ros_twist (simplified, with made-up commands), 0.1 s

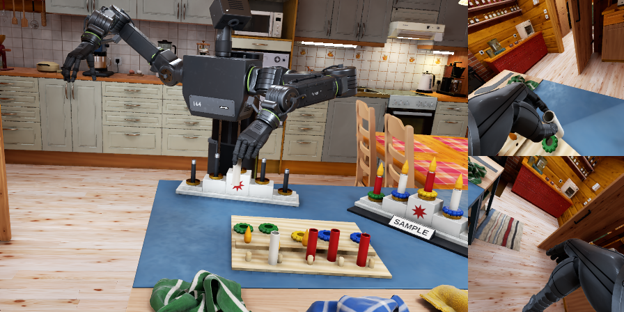R 493 -282 336, 0 0 -100, 100 0 0, 81, tips 13 -10 103, 18 89 104, 3 90 105, -11 90 102, -24 88 86. L 568 317 186, 0 -33 -94, -100 2 -1, 8, tips 13 -24 104, 13 -52 105, 5 -38 53, -8 -35 47, -19 -35 43. Base. Camera 1519 724 480, -88 -39 -26, -42 91 7

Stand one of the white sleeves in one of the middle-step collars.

right_twist: {linear: {x: 0.000, y: 0.000, z: 0.000}, angular: {x: 0.00, y: 0.00, z: 0.00}}
right_gripper: {position: 0.081}
right_thumb: {thumb_x: 0.000, thumb_y: 0.000, thumb_z: 0.000}
right_index: {index_x: 0.000, index_y: 0.000, index_z: 0.000}
right_middle: {middle_x: 0.000, middle_y: 0.000, middle_z: 0.000}
right_ring: {ring_x: 0.000, ring_y: 0.000, ring_z: 0.000}
right_little: {little_x: 0.000, little_y: 0.000, little_z: 0.000}
left_twist: {linear: {x: -0.177, y: -0.144, z: 0.032}, angular: {x: 0.00, y: -0.01, z: -0.86}}
left_gripper: {position: 0.000}
left_thumb: {thumb_x: 0.000, thumb_y: 0.000, thumb_z: 0.000}
left_index: {index_x: 0.000, index_y: 0.000, index_z: 0.000}
left_middle: {middle_x: 0.000, middle_y: 0.000, middle_z: 0.000}
left_ring: {ring_x: 0.000, ring_y: 0.000, ring_z: 0.000}
left_little: {little_x: 0.000, little_y: 0.000, little_z: 0.000}
cmd_vel: {linear: {x: 0.000, y: 0.000}, angular: {z: 0.00}}
